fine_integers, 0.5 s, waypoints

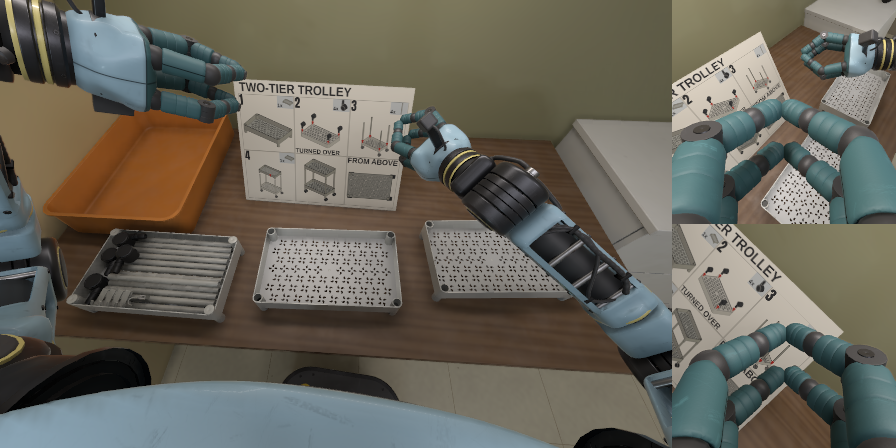R 541 -60 287, 86 46 -24, 51 -66 55, 0, tips 19 -5 130, 19 8 130, -19 7 130, -19 -7 130. L 410 177 421, 57 -66 -49, -75 -66 2, 0, tips 19 5 130, 19 -8 130, -19 -7 130, -19 7 130. Base. Head 8 56. Camera 123 10 589, 55 8 -83, 14 -99 0
54147,-5952,28663,20698,12580,18908,0,1858,-505,13008,1857,806,13018,-1857,657,13015,-1857,-658,13016,41001,17688,42108,21878,-9758,12667,0,1857,499,13018,1857,-821,13021,-1857,-659,13031,-1857,655,13031,0,0,0,1395,9773

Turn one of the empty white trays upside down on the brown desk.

47500,-9817,21839,30304,5279,10483,17,1858,-348,12949,1857,400,12821,-1857,342,12875,-1857,-341,12875,41001,17693,42109,21874,-9769,12671,0,1857,369,12963,1857,-511,12862,-1857,-349,12891,-1857,345,12891,0,-1,0,1386,9772
